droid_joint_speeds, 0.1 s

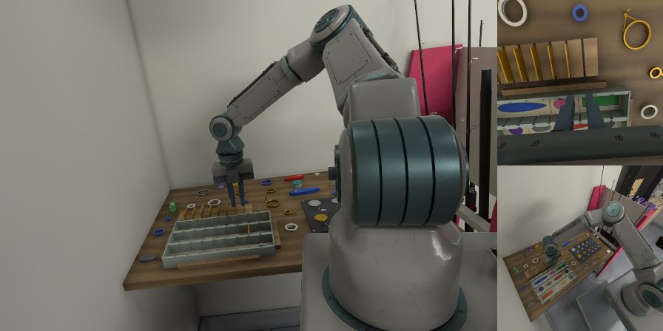R joints -89 -66 -125 95 -64 57 67, 369 -449 69, 0 1 -100, -98 -19 0, 16. Torso joints 537. Base. Camera 141 342 485, 21 -91 -35, -98 -18 -12

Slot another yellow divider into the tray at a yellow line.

[-0.20, -0.27, -0.02, -0.68, 0.07, 0.21, -0.36, 0.86, 0.000, 0.000, 0.000, 0.00]
